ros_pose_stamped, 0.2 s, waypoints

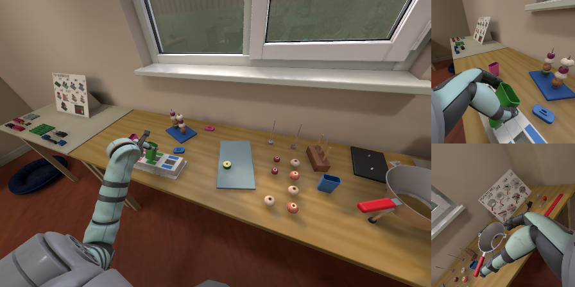R 339 -406 343, 64 72 -29, 64 -70 -31, 81, tips 13 -10 103, 18 89 104, 3 90 105. L 434 553 131, 67 -5 -74, -8 -100 1, 48, tips 12 -13 104, 18 -76 107, 4 -72 105. Base. Head 29 33. Camera 159 43 562, 62 41 -67, 48 -87 -8
right_pose: {position: {x: 0.3387, y: -0.4057, z: 0.3434}, orientation: {x: -0.777, y: -0.203, z: -0.495, w: 0.331}}
right_gripper: {position: 0.0806}
right_thumb: {thumb_x: 0.0126, thumb_y: -0.0103, thumb_z: 0.1033}
right_index: {index_x: 0.0178, index_y: 0.0890, index_z: 0.1043}
right_middle: {middle_x: 0.0034, middle_y: 0.0896, middle_z: 0.1053}
left_pose: {position: {x: 0.4341, y: 0.5527, z: 0.1308}, orientation: {x: 0.932, y: -0.034, z: 0.362, w: 0.016}}
left_gripper: {position: 0.0480}
left_thumb: {thumb_x: 0.0121, thumb_y: -0.0134, thumb_z: 0.1044}
left_index: {index_x: 0.0177, index_y: -0.0757, index_z: 0.1072}
left_middle: {middle_x: 0.0042, middle_y: -0.0723, middle_z: 0.1054}
base: {forward: 0.0000, left: 0.0000, turn_left: 0.000}
head: {pan: 0.511, tilt: 0.583}

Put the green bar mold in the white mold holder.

right_pose: {position: {x: 0.3389, y: -0.4059, z: 0.3433}, orientation: {x: -0.777, y: -0.203, z: -0.496, w: 0.331}}
left_pose: {position: {x: 0.4338, y: 0.5558, z: 0.1330}, orientation: {x: 0.903, y: -0.009, z: 0.430, w: 0.007}}
left_gripper: {position: 0.0329}
left_thumb: {thumb_x: 0.0120, thumb_y: -0.0236, thumb_z: 0.1028}
left_index: {index_x: 0.0178, index_y: -0.0759, index_z: 0.1075}
left_middle: {middle_x: 0.0045, middle_y: -0.0629, middle_z: 0.1041}
base: {forward: 0.0002, left: -0.0001, turn_left: 0.000}
